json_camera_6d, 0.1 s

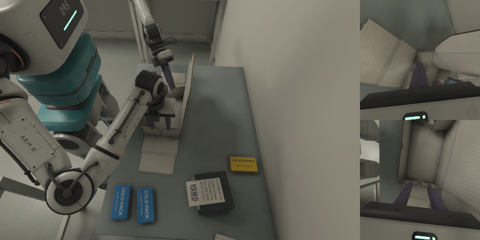R -76 23 720, 2 46 89, 100 6 -5, 52. L -34 -149 875, 33 90 27, 45 10 -89, 0. Base. Camera 703, 0 -54 -84
{"right": {"position": [-0.076, 0.023, 0.720], "rotation": [0.076, -0.885, 0.460, 0.997, 0.060, -0.051], "gripper": 0.052}, "left": {"position": [-0.034, -0.149, 0.875], "rotation": [0.829, -0.419, 0.370, 0.449, 0.104, -0.888], "gripper": 0.000}, "base": [0.000, 0.000, 0.000]}

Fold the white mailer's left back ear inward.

{"right": {"position": [-0.077, 0.032, 0.731], "rotation": [0.078, -0.882, 0.465, 0.997, 0.069, -0.037], "gripper": 0.053}, "left": {"position": [-0.022, -0.118, 0.866], "rotation": [0.816, -0.481, 0.319, 0.440, 0.160, -0.884], "gripper": 0.000}, "base": [0.000, 0.000, 0.000]}
